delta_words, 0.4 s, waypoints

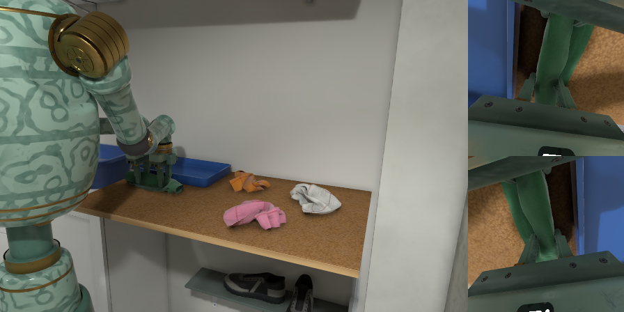R -254 418 1216, 0 100 3, 43 -3 90, 33. L -349 419 1260, 2 100 3, -44 3 -90, 38. Base. Camera 440, 0 25 97, 100 -1 0

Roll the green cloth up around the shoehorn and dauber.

R right 2 down 1 away 6 tipaway 2 tipright 1 close 2 L right 3 down 2 away 5 tipaway 1 close 3 B500500500
